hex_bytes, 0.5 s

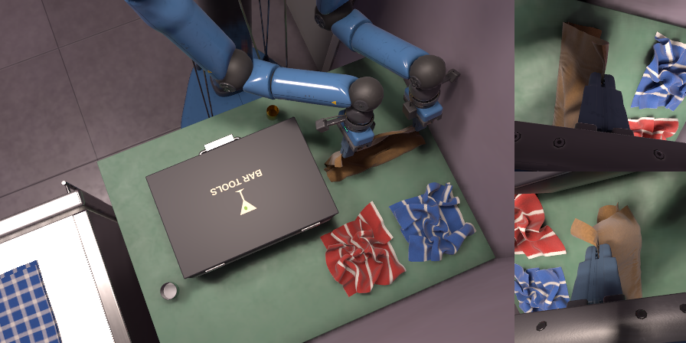R 235 1196 330, -2 95 -31, -37 29 88, 2. L 424 1190 401, 22 95 -22, 37 -29 -88, 2. Base. Camera 1339, 0 97 22, 100 0 0

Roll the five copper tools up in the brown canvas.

7DC6AB9207D18017FEFFF7E096D93381B804803FFF800800800
